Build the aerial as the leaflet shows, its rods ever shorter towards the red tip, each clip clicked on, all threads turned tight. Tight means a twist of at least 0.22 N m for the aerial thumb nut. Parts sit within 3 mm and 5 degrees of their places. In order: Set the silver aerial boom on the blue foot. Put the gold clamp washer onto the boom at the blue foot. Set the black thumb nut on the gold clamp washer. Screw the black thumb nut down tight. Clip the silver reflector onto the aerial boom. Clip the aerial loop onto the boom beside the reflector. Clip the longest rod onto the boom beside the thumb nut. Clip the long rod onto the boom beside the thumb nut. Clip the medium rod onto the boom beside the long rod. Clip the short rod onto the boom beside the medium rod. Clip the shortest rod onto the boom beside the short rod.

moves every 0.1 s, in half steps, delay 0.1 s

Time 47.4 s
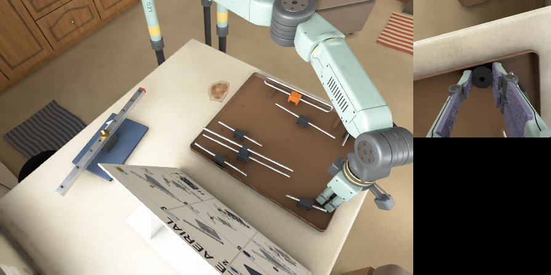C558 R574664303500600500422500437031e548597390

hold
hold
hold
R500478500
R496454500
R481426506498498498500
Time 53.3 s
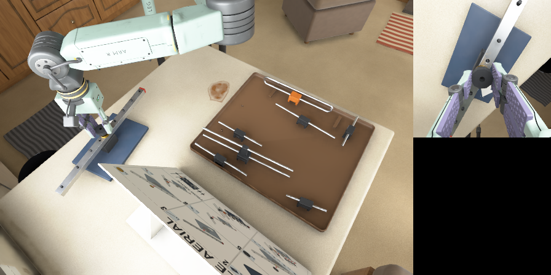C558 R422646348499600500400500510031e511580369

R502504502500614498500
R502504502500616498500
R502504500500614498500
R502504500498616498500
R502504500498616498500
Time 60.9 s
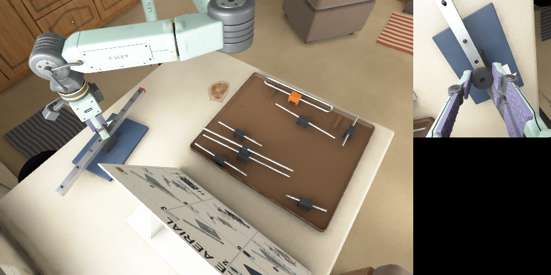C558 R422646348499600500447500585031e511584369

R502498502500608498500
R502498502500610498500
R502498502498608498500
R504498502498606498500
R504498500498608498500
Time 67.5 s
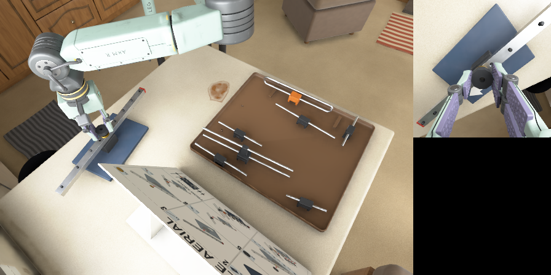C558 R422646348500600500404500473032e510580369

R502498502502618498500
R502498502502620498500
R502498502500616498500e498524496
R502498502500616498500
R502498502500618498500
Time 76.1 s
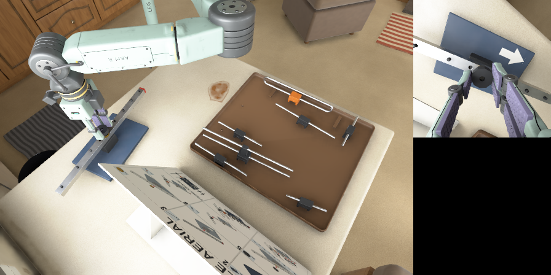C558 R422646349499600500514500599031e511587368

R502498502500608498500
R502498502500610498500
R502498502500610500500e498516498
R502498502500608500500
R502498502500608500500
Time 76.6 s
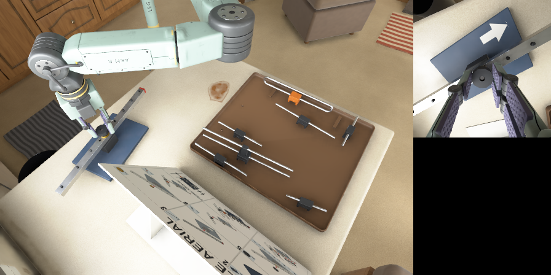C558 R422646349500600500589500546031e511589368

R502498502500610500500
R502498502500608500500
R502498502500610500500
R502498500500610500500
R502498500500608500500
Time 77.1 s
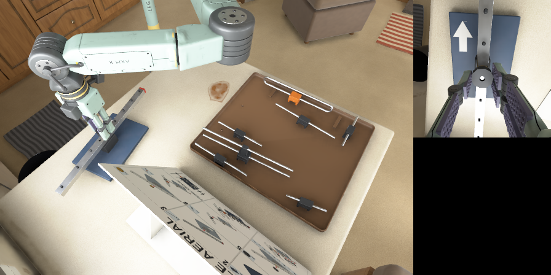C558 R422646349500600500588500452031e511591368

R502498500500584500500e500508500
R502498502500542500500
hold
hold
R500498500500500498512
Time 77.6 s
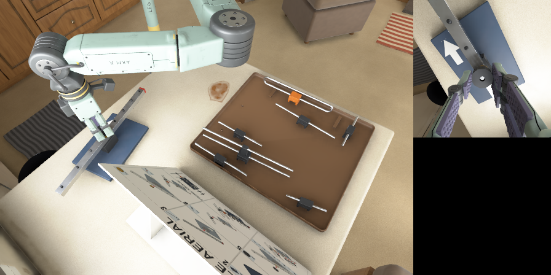C558 R422646349500600500556500417031e511592368

hold
R500498500
hold
R500500500500492500500
R500500500500454500500
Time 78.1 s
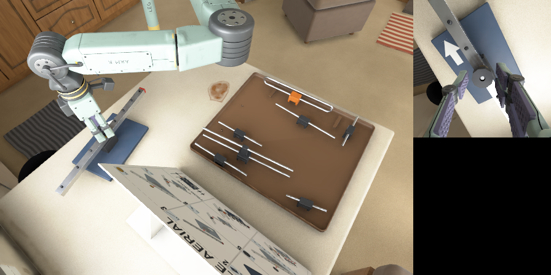C558 R423646349500600500556500417043e510592368

R500500500500410502500
R500500500500388502500
R500500500500382500500e500498500
R500500500500386500500
R500500500500382500500
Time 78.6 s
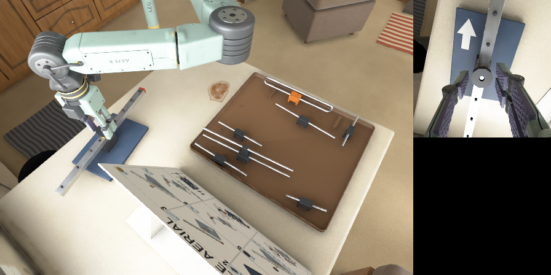C558 R423646349500600500599500486043e511591368

R502500500500384500500
R500500500500384500500
R500500500500386500500
R500500500500382500500
R500500500500382500500e500496500
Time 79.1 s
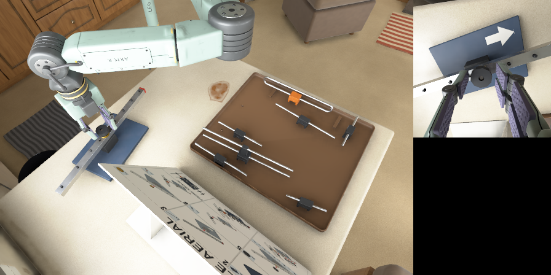C558 R423646349500600500562500579043e511588368

R500500500500384500500
R500500500498384500500
R500500500498384500500
R500500500500382502500
R500500500500382502500
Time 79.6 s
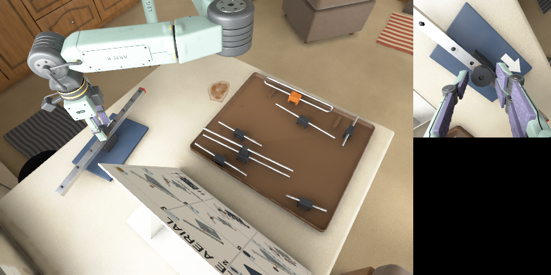C558 R422646349500600500463500593043e511586368

R500500500500384500500
R500500500500382500500
R500500500500386500500
R500500500500386500500e500490502
R500500500500384500500
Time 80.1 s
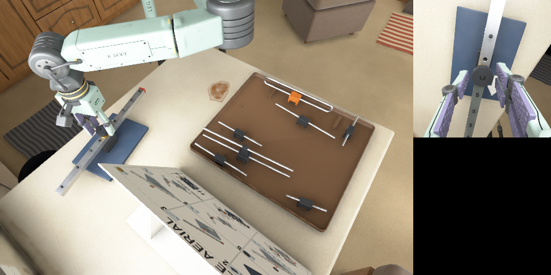C558 R423646349500600500401500515043e511582369

R500500500500384500500
R500498500500384500500
R500498500500390500500
R500500500500428500500
hold
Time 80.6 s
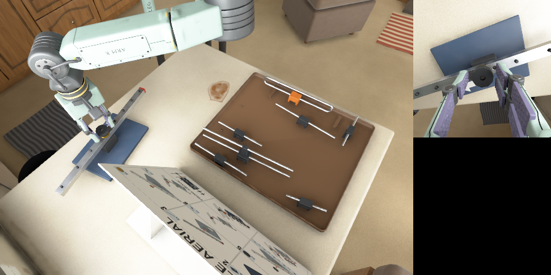C558 R423646349500600500434500425043e510578370

R500500500500496500500
R500500500500500500477
hold
R500500500
hold
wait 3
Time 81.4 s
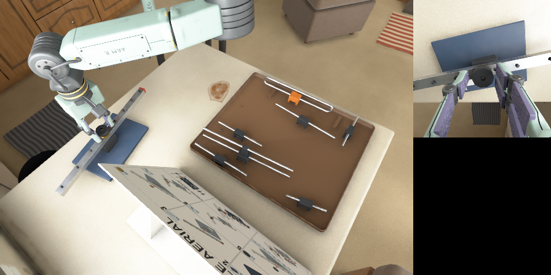C558 R423646349500600500438500421041e510577370

hold
hold
hold
hold
hold
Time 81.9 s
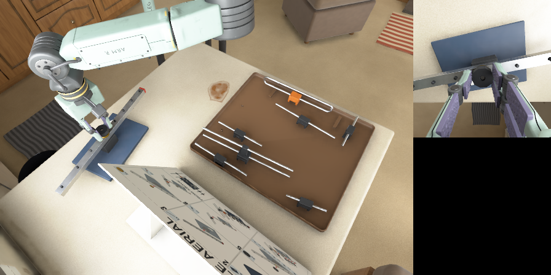C558 R423646349500600500438500421031e510577370

R500500500500508500500
R500500500500544500500
R500500500500582500500
R500500500500602500500
R500500502500606500500e502522496
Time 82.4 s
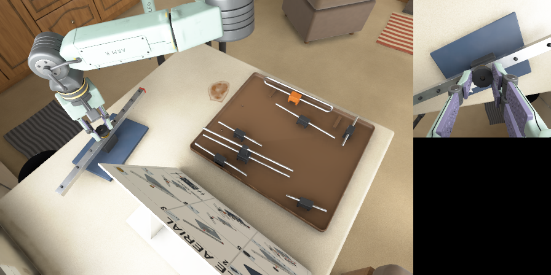C558 R423646349500600500418500443031e510578370

R500500502500606500500
R500500502500606500500
R500500502500608500500
R500500502500608500500
R500500502500610498500
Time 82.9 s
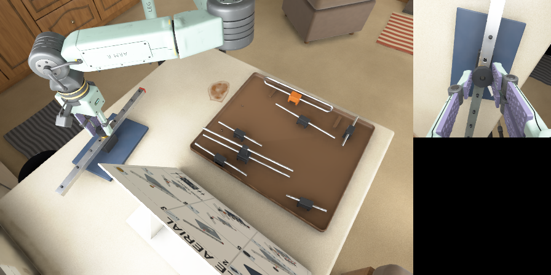C558 R423646349500600500406500534031e511583369

R500500502500606498500
R500500502500608498500
R500500502500608498500e502518498
R502498502500608498500
R502498504500606498500
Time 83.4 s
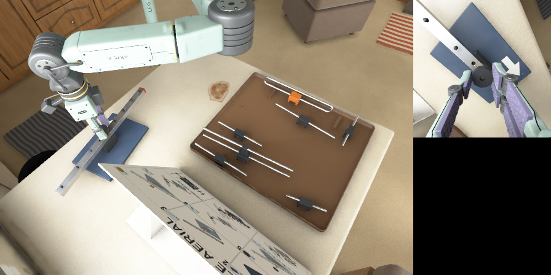C558 R422646348500600500476500597031e511586368

R502498504500608498500
R502498502500606498500
R502498502500606498500
R502498502500606498500
R502498502500610498500
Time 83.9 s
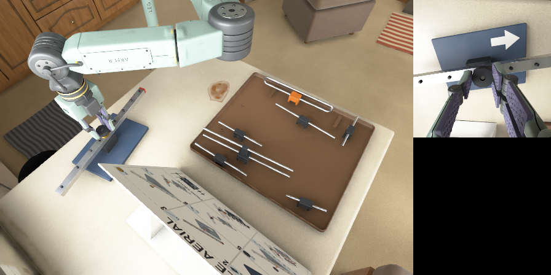C558 R422646349500600500565500576031e511589368

R502498502500608498500
R502498502500610498500
R502498502500608498500
R502498502500608498500e500512498
R502498502500602498500
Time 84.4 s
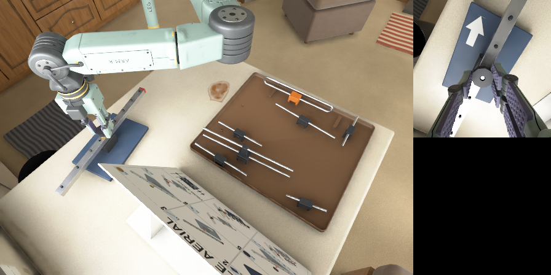C558 R422646349499600500599501489031e511591368

R502498500500564498500
hold
hold
hold
R502498500500500498512
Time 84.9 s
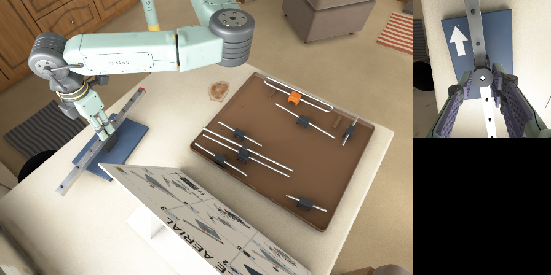C558 R422646349499600500583501444031e511592368

hold
hold
R500500500498500500500
hold
R500500500500500500500
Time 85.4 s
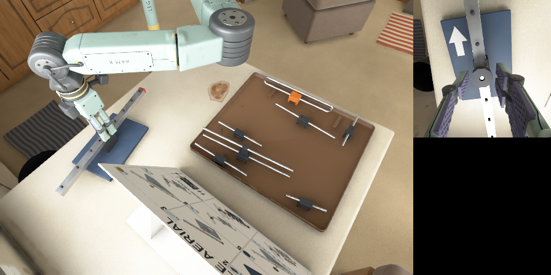C558 R423646349500600500583500444043e511592368

R500500500500482500500
R500500500500448500500
R500500500500422500500
R500500500500412500500
R500500500500432500500
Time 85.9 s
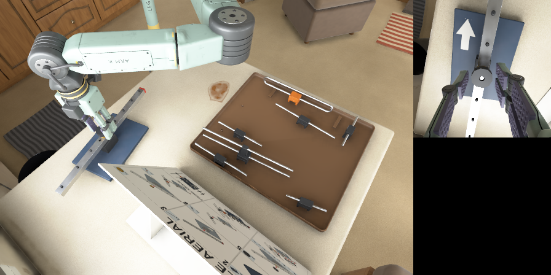C558 R423646349500600500598500481043e511591368

R500500500500466500500
hold
hold
R500500500500500500477
hold
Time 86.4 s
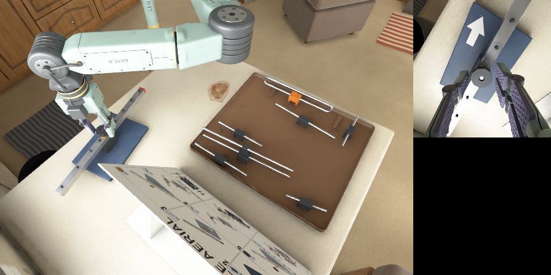C558 R423646349500600500600500504043e511590368

hold
hold
hold
hold
hold
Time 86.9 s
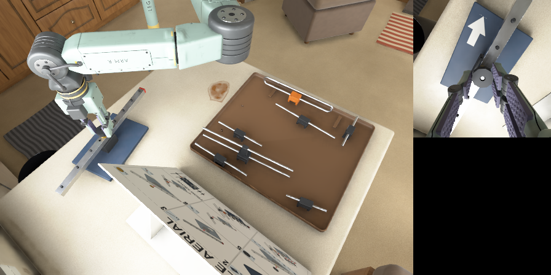C558 R422646349500600500600500504031e510590368

R502500500500502500500
R502500500500518500500
R502500500500544500500
R502500500500566500500
R502500500500572500500
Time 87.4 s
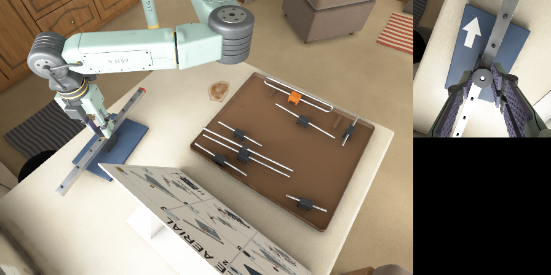C558 R422646349500600500599500485031e510591368

R502500500500560500500
R502500500500532500500
Re500508500
hold
hold
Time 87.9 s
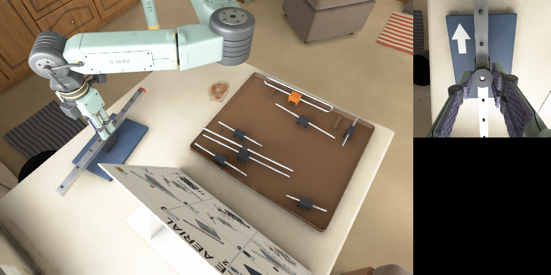C558 R422646349500600500589500454031e511592368

R502498498500502498513
hold
R500500500500502500500
hold
hold
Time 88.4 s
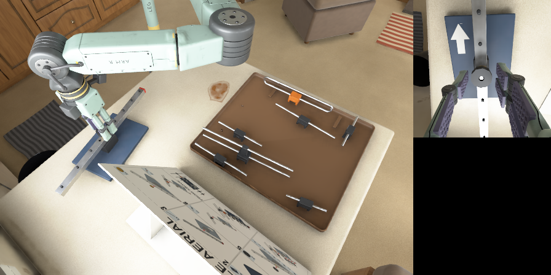C558 R423646349500600500588500453044e511592368

hold
R500488500
R500468500
R516454498500492500500
R549454494500478500500
R576468489500468500497
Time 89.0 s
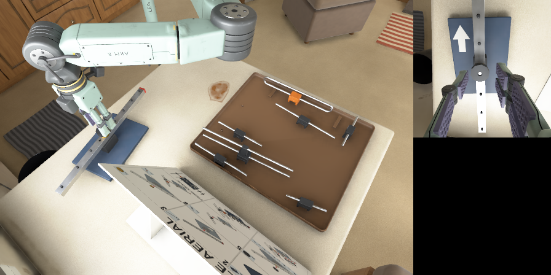C558 R425639349500600500590500456044e511589368

R586482488500462500500
R586496490500462500500
R586502490500462500500
R586504488502462500500
R588506488502462498500
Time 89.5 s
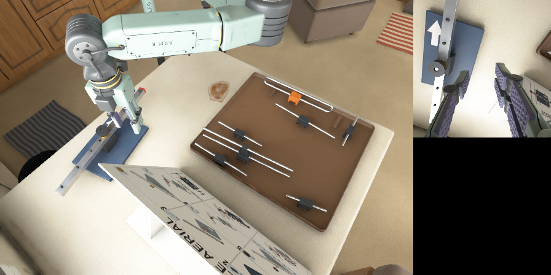C558 R447636346500600499599500489041e529587376

R586506488500462498500
R588506488500462500500
R588506488500462500500
R584506490500462500500
R584506490500462498500e545510543
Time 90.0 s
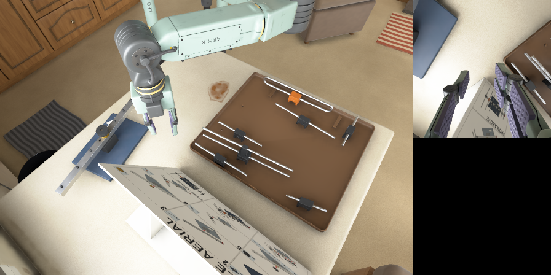C558 R470638342500600500597501523041e546588388

R586506488500462498500
R588506488500462500500
R588506488500462500500
R584506488500462498500
R586506488500462498500
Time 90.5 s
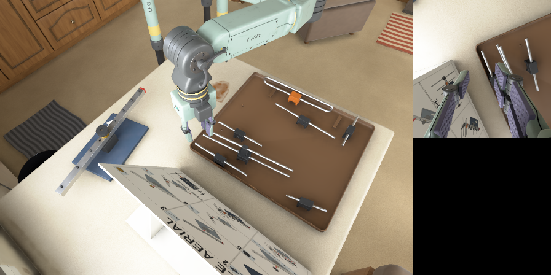C558 R492639339499600500584501555041e557590400

R588506488500462500500
R586508490500462500500
R580510489500464500500
R570512490500470498500
R555518492500476498500
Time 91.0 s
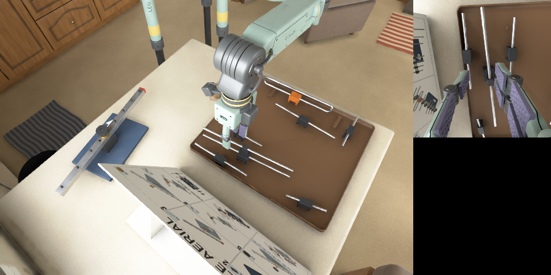C558 R514642336499600500561500579041e564590410

R537526494500484500500
R519526496500492500500
hold
R502502500
hold
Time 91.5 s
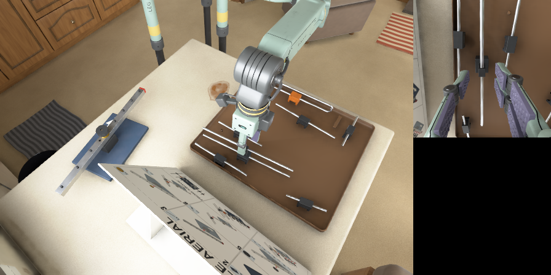C558 R521646335500600500552500585041e565593413

hold
R500518500
R498536500
R498554500500498500500
R498560500
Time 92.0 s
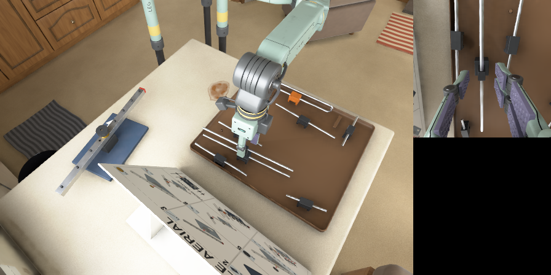C558 R521651335500600500552500585041e566594414

R500554500
R500540500
R500522500
R500508500
hold
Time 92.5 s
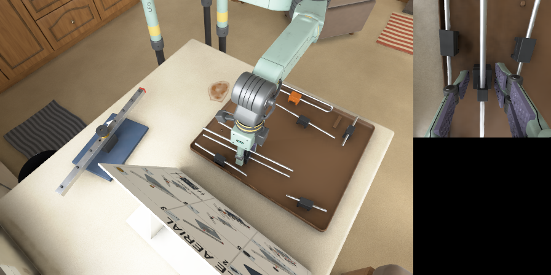C558 R521662335500600500552500586041e566600414

R500500502500500500475
hold
hold
hold
hold
hold
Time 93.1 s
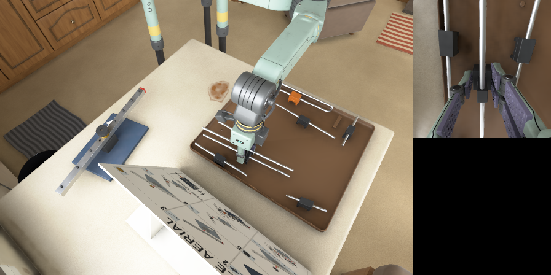C558 R521662335500600500552500586028e566600414

hold
hold
hold
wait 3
R500500498
hold
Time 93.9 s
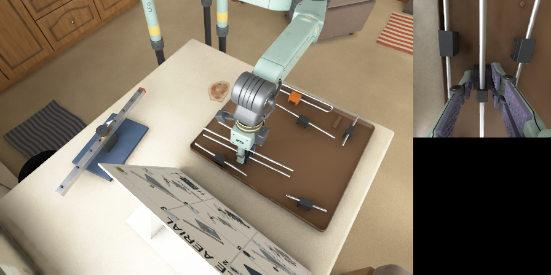C558 R521662335500600500552500586028e566600414

hold
hold
R500478500e500498500
R494454503
R466436512
R437430525
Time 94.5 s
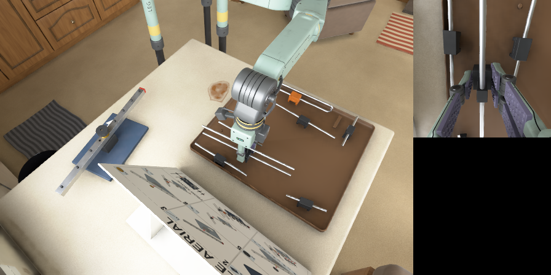C558 R521657335500600500552500586028e566599414

R414436532500498500500
R405444535
R401452537500498500500
R399454537
R399456537500498502500
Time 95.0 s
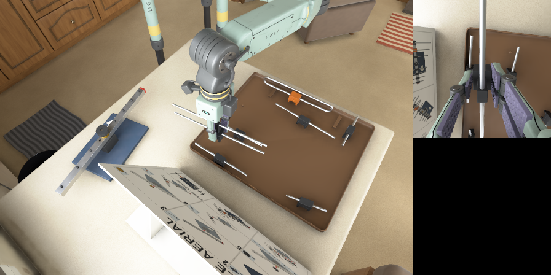C558 R499642343501600499550500586028e562590408

R399458537502498502500
R399458539502498502500
R397458538
R399458537500498500500
R399458537
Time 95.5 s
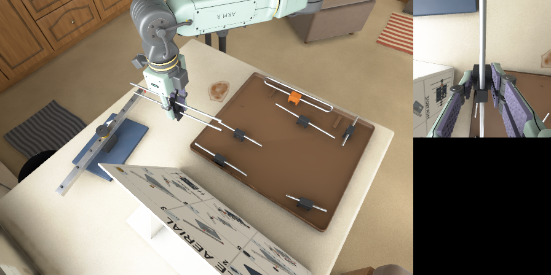C558 R473630353500600500549500587028e552582396

R397458536500498502500
R395460534500498502500
R393464524
R390470509502498500500
R393484486502496502500
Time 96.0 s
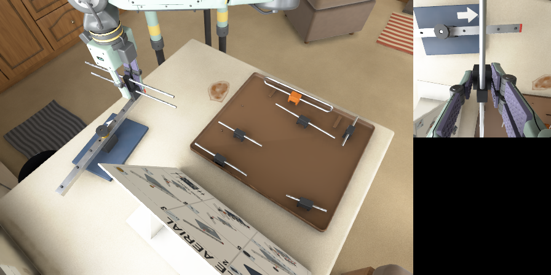C558 R446620362501600499548500588028e533571382

R397498464500496502500
R408514439
R425526421
R442536407498498502500
R455542400
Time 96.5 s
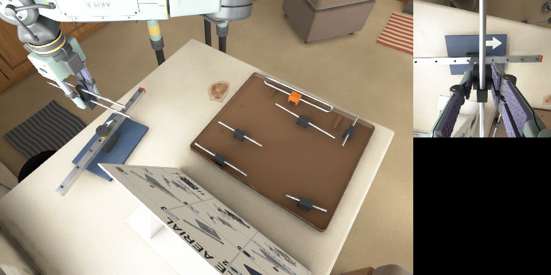C558 R420620351501600501546499589028e507570371

R464546397
R466548397
R467550400498498502500
R467550400
R472548412
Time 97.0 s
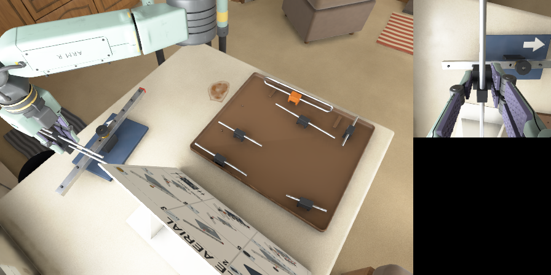C558 R409632326500600501544499590028e489578366

R476544425496500500500
R486544448
R494540467
R500530482
hold
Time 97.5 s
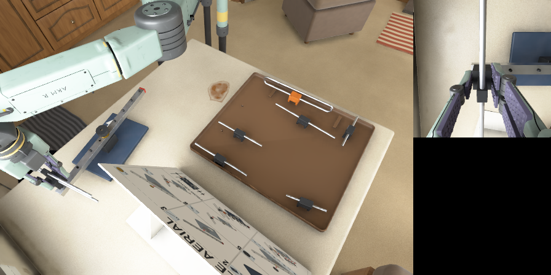C558 R403643310500600500544500590028e475585365

hold
hold
R500504500
R500510502500498500500
R500514502
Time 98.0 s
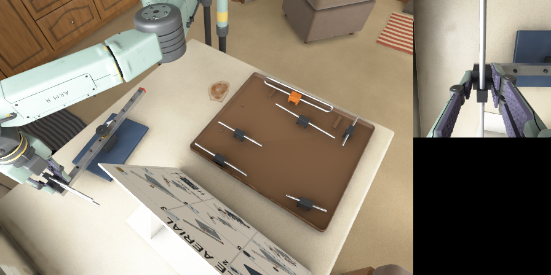C558 R403645309500600499544501590028e475586365

R500512500
hold
R500502500
hold
hold
R500510500
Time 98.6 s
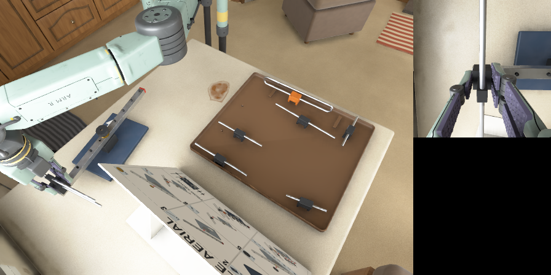C558 R403647309500600499543501590028e475587365

R500522500
R500530500
R500536500
R500538500
hold
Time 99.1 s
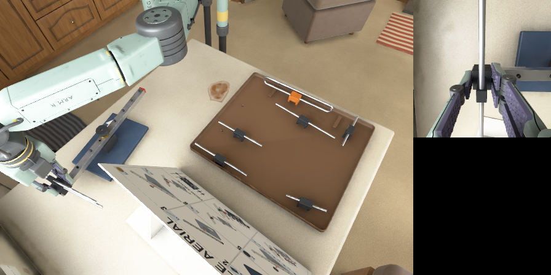C558 R403649309500600499543501590028e475588365

hold
R502526500
R502516500
R500506500
R500496500
R500494500
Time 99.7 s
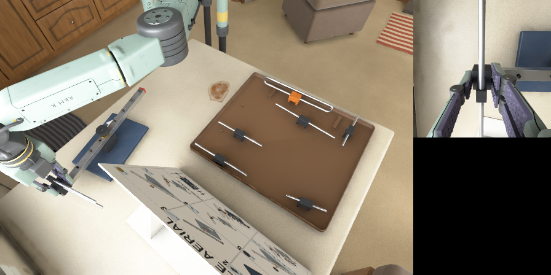C558 R403649309500600499543501590028e475588365

hold
hold
R500496500
R500500500502500498511
hold
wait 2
